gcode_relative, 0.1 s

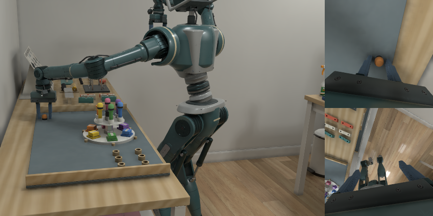R 378 -174 389, 0 0 -100, 0 -100 0, 110. L 449 574 28, 0 0 -100, 68 73 0, 40. Base. Camera -1005 1548 557, 59 -76 -27, -78 -62 4

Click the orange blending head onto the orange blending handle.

T2 G91 G1 X0.0 Y-0.2 Z-0.4 A0.2 B0.2 C0.0 S13.5
